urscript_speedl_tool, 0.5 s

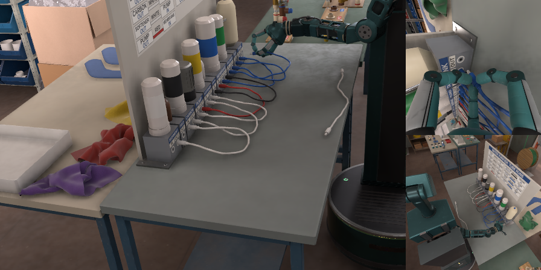R 126 801 2011, -78 62 -7, 55 63 -55, 11, tips 0 -12 135, 13 7 135, -13 7 135. Base. Camera 850, -6 50 86, 99 12 0

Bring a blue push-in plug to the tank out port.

speedl(in_tool([0.004, -0.011, 0.028, -0.01, -0.02, 0.03]), a=5)
rq_move(255)
set_thumb([0.000, 0.000, 0.000])
set_index([-0.002, 0.001, -0.003])
set_middle([0.003, 0.000, -0.002])
set_base([0.000, 0.000, 0.000])
